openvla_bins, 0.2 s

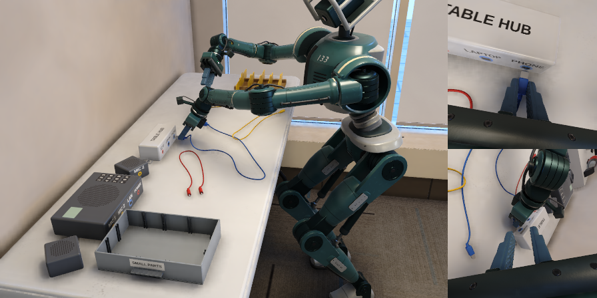R -72 -257 1771, -26 90 -35, -41 -43 -81, 26. L -163 -55 1749, -52 68 51, 23 -47 85, 14. Base. Camera 1525, -4 -89 -46

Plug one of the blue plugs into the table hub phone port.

128 128 128 128 128 128 60 122 128 129 128 128 129 0 128 128 128
